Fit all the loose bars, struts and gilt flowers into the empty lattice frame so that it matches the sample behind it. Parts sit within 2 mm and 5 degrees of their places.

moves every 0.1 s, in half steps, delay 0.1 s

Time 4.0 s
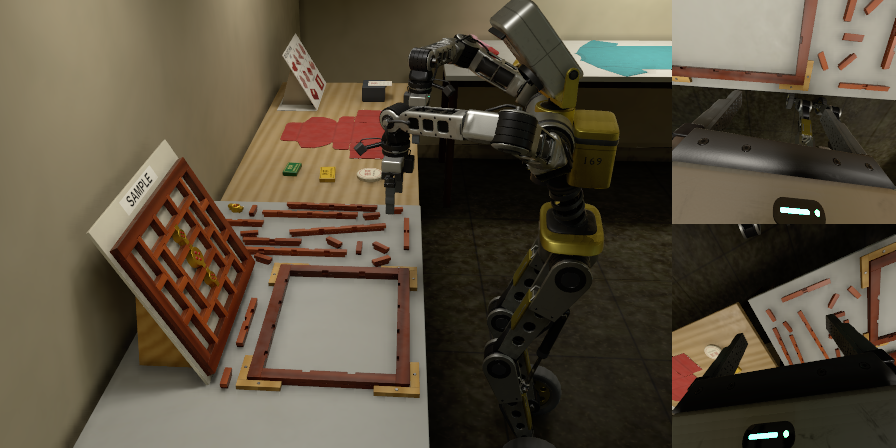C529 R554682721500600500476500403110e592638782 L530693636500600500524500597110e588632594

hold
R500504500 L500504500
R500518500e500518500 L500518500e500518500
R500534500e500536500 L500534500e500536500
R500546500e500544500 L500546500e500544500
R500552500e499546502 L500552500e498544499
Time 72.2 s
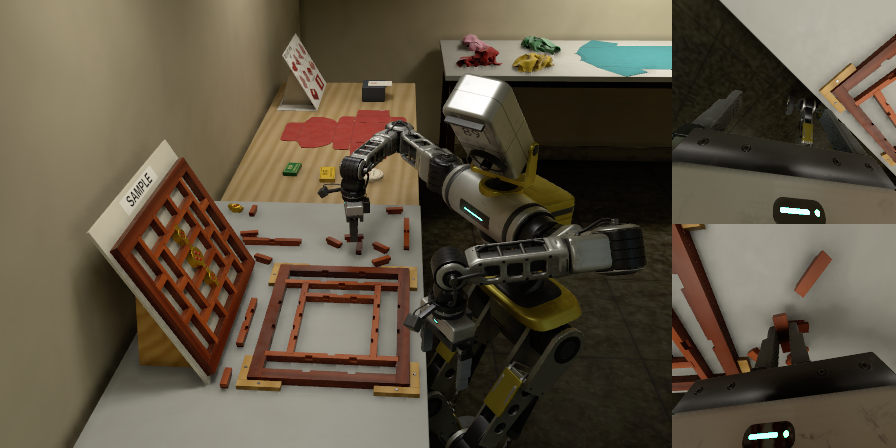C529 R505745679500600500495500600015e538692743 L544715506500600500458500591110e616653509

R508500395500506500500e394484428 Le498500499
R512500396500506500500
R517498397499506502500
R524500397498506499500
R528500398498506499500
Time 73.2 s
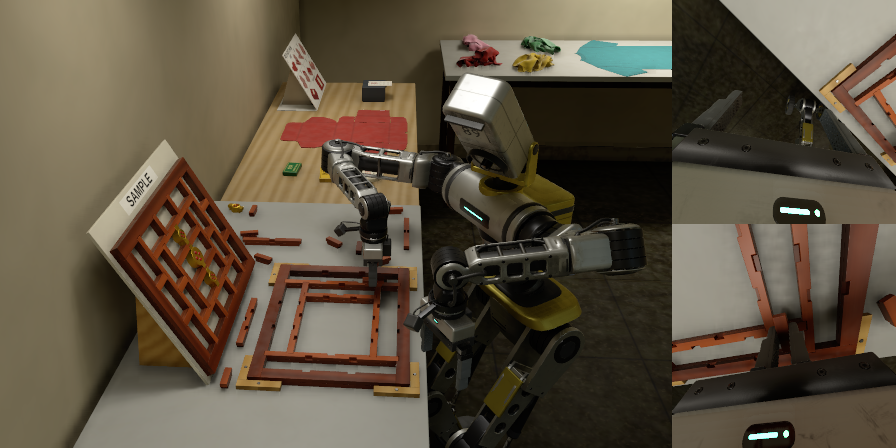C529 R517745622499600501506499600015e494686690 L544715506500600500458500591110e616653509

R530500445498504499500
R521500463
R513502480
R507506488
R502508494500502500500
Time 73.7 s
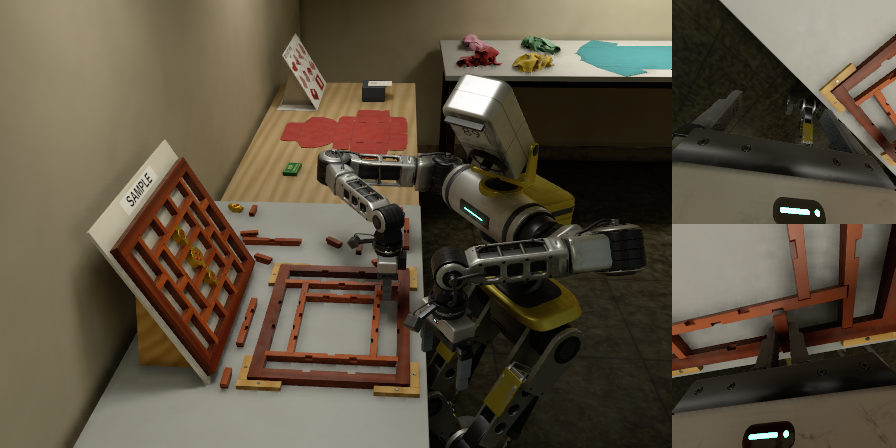C529 R525745609500600500508500600015e492686673 L544715506500600500458500591110e616653509

R500506500
R499504502
hold
R500502500
hold
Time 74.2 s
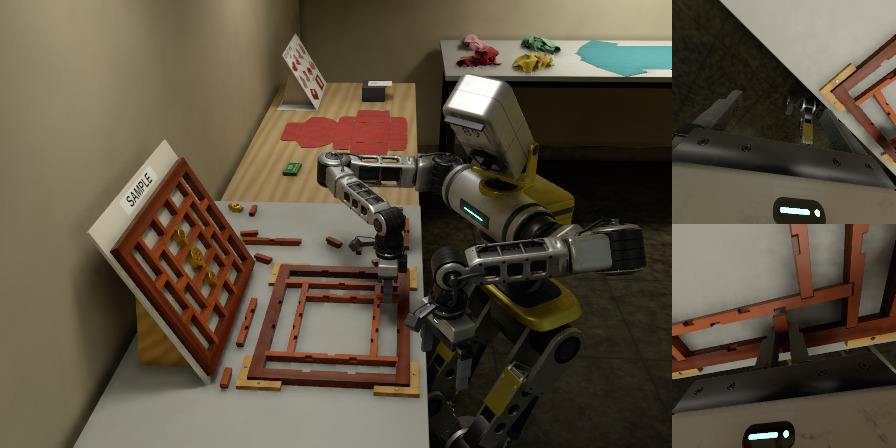C529 R525746608500600500509500600015e492687673 L544715506500600500458500591110e616653509

hold
hold
R501510498
R501518498
R500520500
R500520500
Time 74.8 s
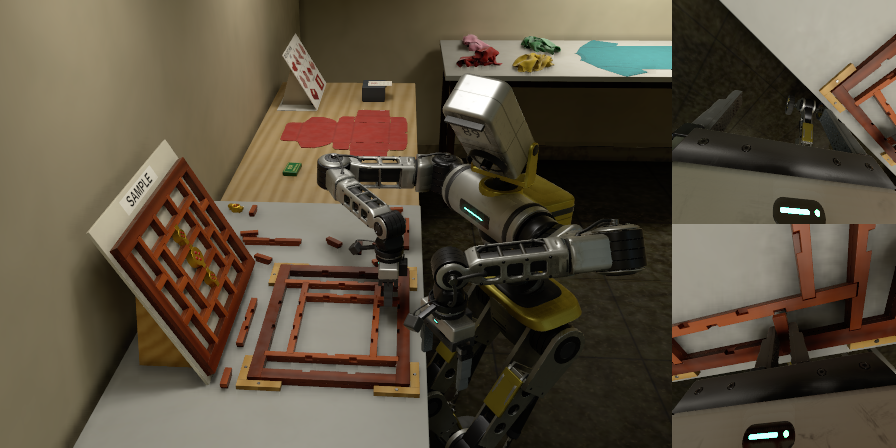C529 R525749608500600500509500600015e492688672 L544715506500600500458500591110e616653509

R500520500
R500518500
R500516500
R500516500
hold
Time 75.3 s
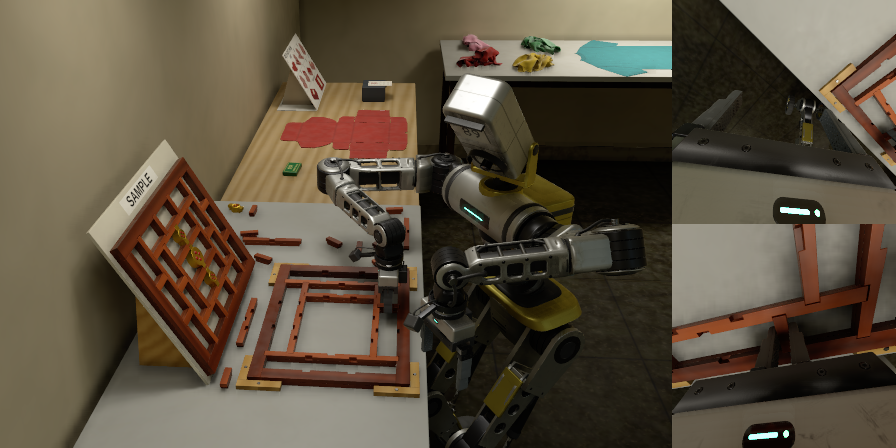C529 R525754608500600500509500600015e492691672 L544715506500600500458500591110e616653509

hold
hold
R500504500500500500514
hold
hold
hold
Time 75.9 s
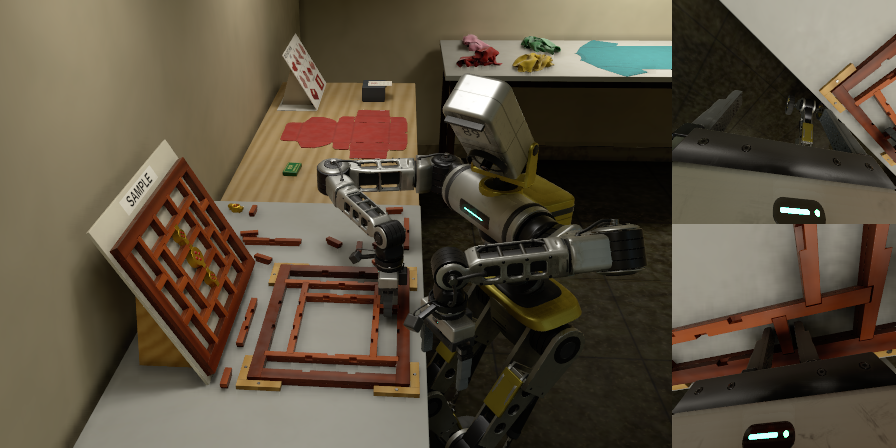C529 R525755608500600500509500600029e492692672 L544715506500600500458500591110e616653509

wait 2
R500476500
R500454503
R496452512500502500500
R490462525500506500500
R480478545500510500500
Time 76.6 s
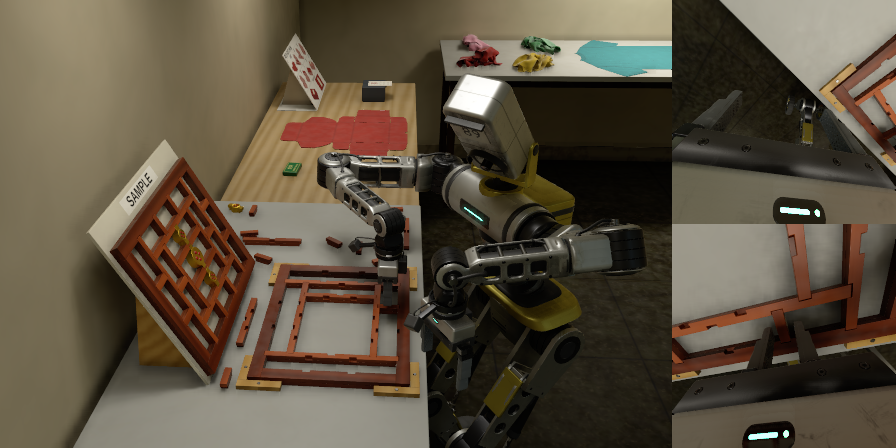C529 R525747610500600500510500599029e492688674 L544715506500600500458500591110e616653509

R473492565500514500503
R469500580500518500500
R464500589500522500500
R463500593501522498500e538502611
R463500593503522500500e547500609
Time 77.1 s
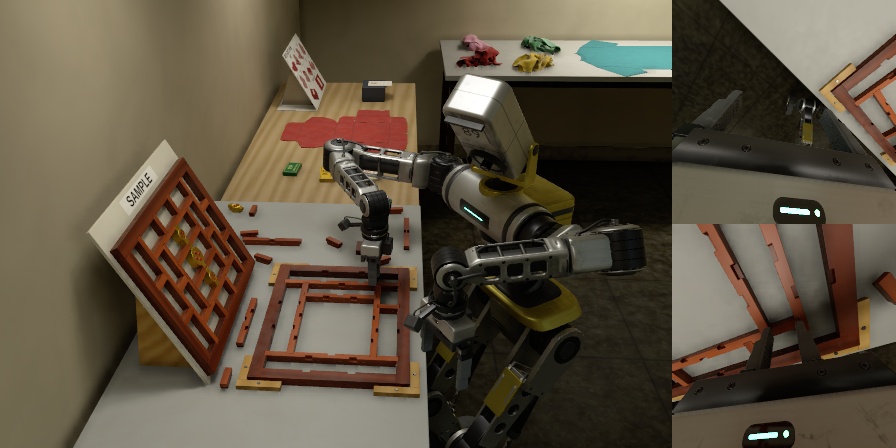C529 R516745630500600499526501596032e496687697 L544715506500600500458500591110e616653509

R462500592502522501500e558502605
R462500592500520500500
R463500593500520500500
R463500593502522501500
R463500593503522500500
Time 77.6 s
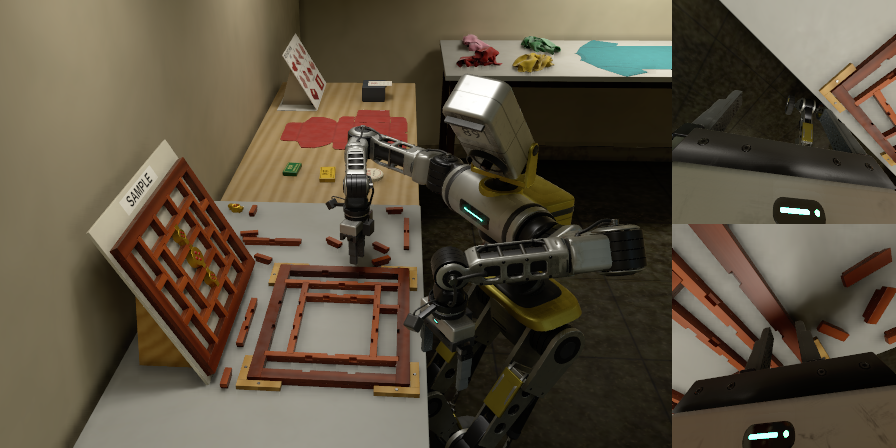C529 R506745656500600499545501589032e513689726 L544715506500600500458500591110e616654509

R462500595503522500500
R461500593500522500500
R463500590500522500500
R468502581502520501500
R472502572502516501500
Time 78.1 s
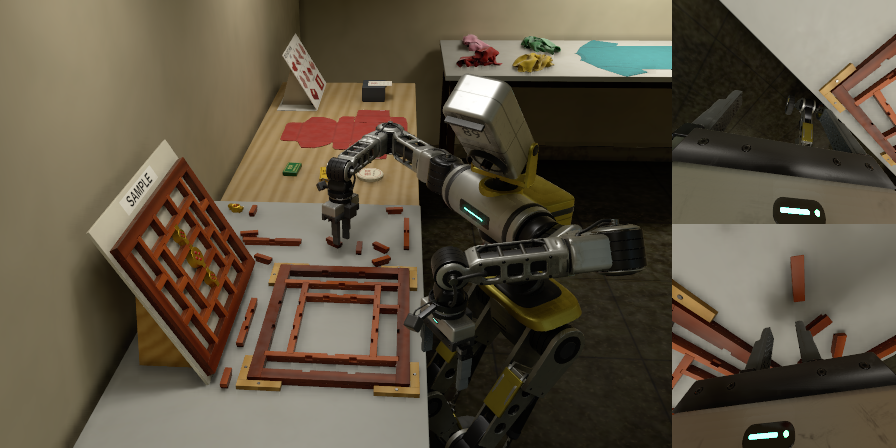C529 R496745681500600499563500578032e534692741 L544715506500600500458500591110e616654509

R477502556502512501500
R483504538500508500500
R490508523500506500500
R496510512
R499510504
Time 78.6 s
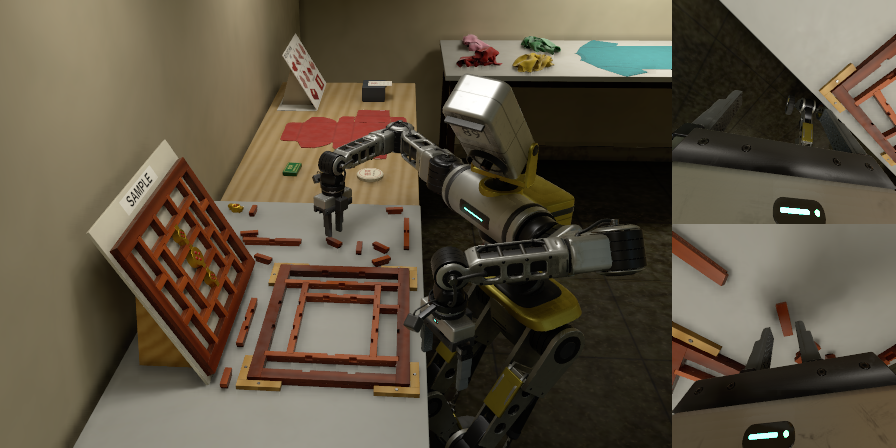C529 R491746693500600500570500572032e542693744 L544715506500600500458500591110e616654509

R499506502
R498504499
hold
hold
hold
R500516500
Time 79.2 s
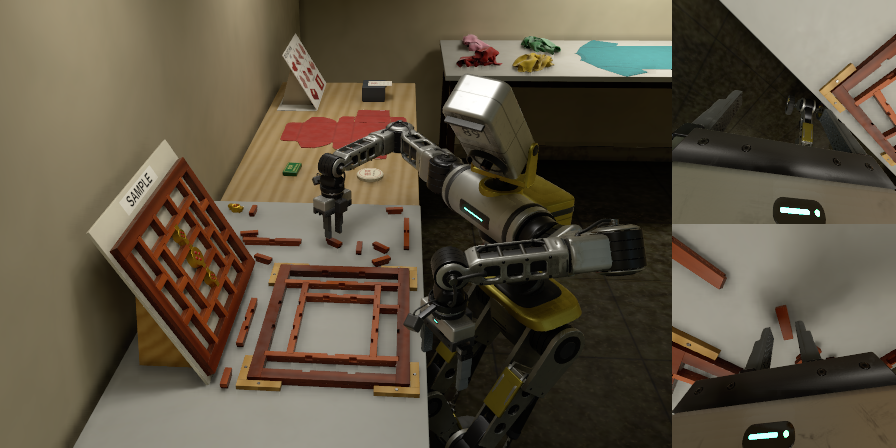C529 R491747693500600500570500572032e542693744 L544715506500600500458500591110e616654509

R500532500
R500536500
R500530500
R502518501
hold
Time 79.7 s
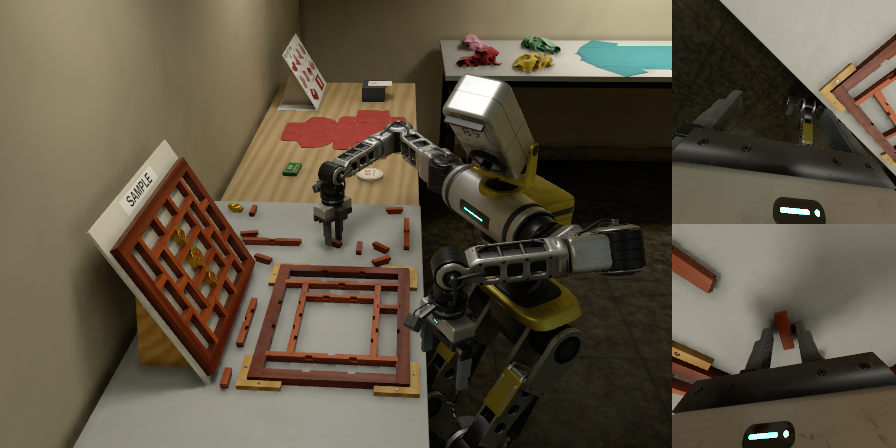C529 R491754693500600500570500572032e542693744 L544715506500600500458500591110e616654509

hold
R498498499500500500468
hold
R500500500
hold
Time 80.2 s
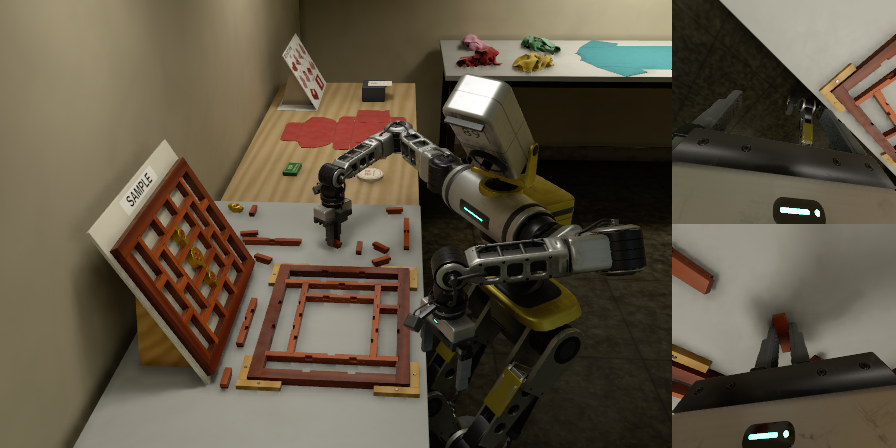C529 R491755693500600500570500572015e542693744 L544715506500600500458500591110e616654509

hold
hold
R500476500
R501454498
R504454488500498500500
R508464473500496500500
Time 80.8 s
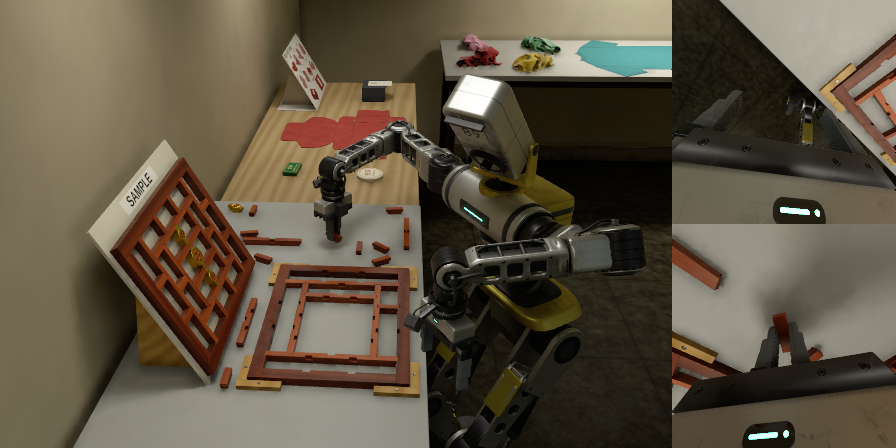C529 R491749693500600500570500572015e542692744 L544715506500600500458500591110e616654509

R512478451500492500500
R519490433500488500500
R524498417501484498500
R527500407500484500500
R527500402500484500500e424488454 Le501500498
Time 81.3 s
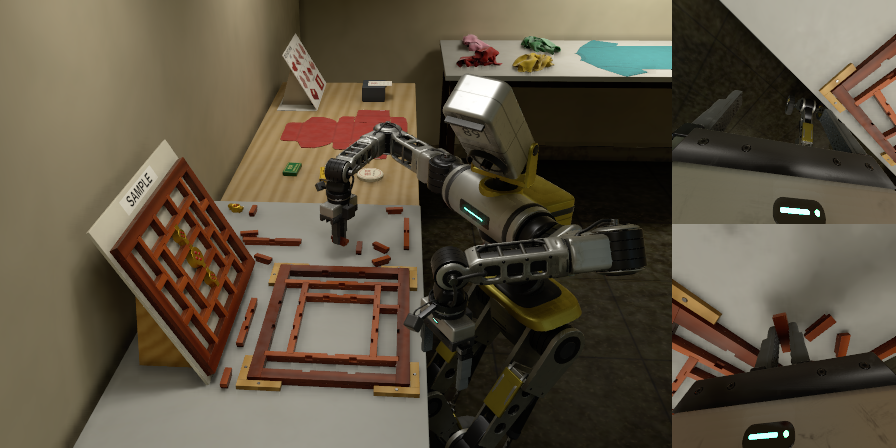C529 R496745676500600501562500579015e532692740 L544715506500600500458500591110e616654509

R527500402498482499500e422484444
R527500402498482499500e422486434
R529502404498482499500e425490427
R529500404500482500500e426492415
R529500404500484500500e433492410
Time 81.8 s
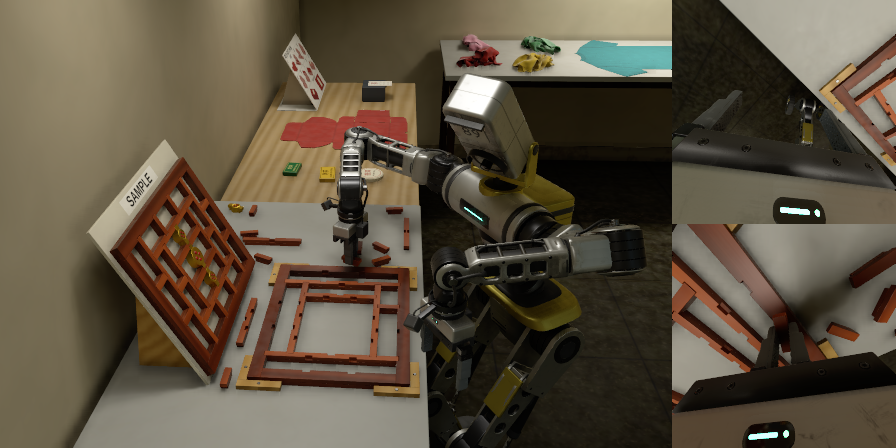C529 R504745649500600501547500588015e511689723 L544715506500600500458500591110e616654509

R527500402498484499500e442488405
R526500404497482500500
R526500404499482502500
R529500404500482500500
R527500402498482499500
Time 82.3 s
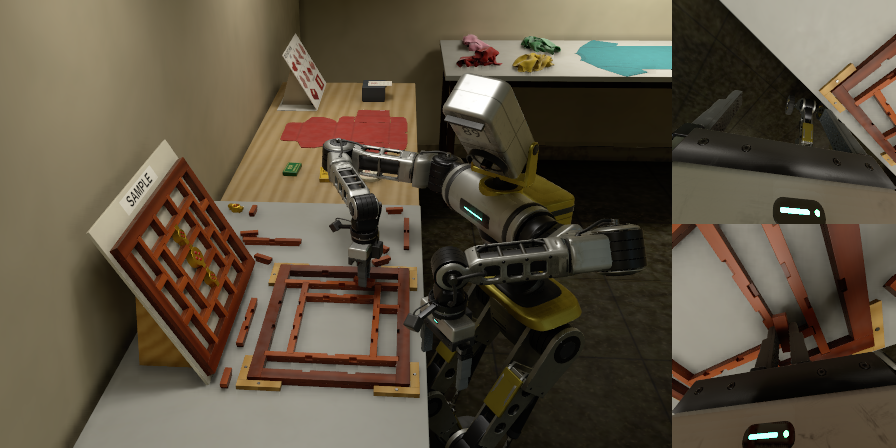C529 R512745622500600501532500595015e495686695 L544715506500600500458500591110e616653509

R527500402498484499500
R528500405497484500500
R528498405499482502500
R524498413500484500500
R522500426498488499500
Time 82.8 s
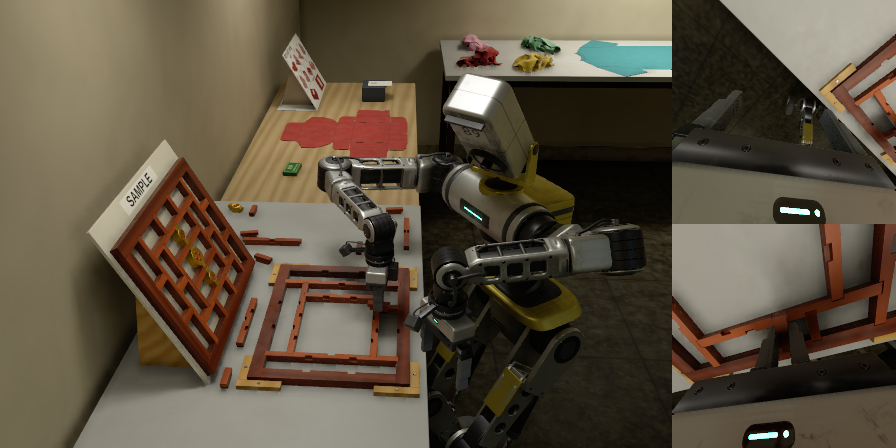C529 R519745596500600501516499599015e493687665 L544715506500600500458500591110e616653509

R514500445497490500500
R509500462499492502500
R506504476
R504508488500498500500
R501508496
